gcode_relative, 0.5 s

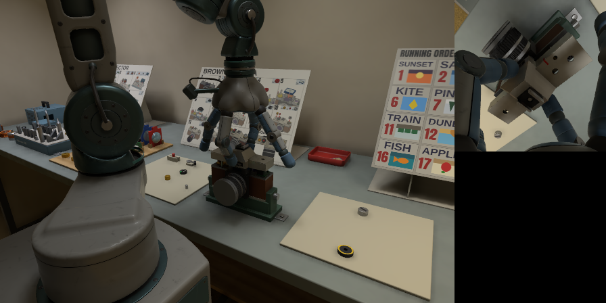R 388 6 131, 0 0 -100, 100 2 0, 43, tips 0 -31 157, 97 0 156, 0 31 157, -109 0 150. Base. Camera -90 -313 350, 75 56 -35, 59 -81 -3

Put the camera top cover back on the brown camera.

G91 G1 X0.1 Y0.2 Z-10.0 A0.0 B0.0 C0.0 S28.8
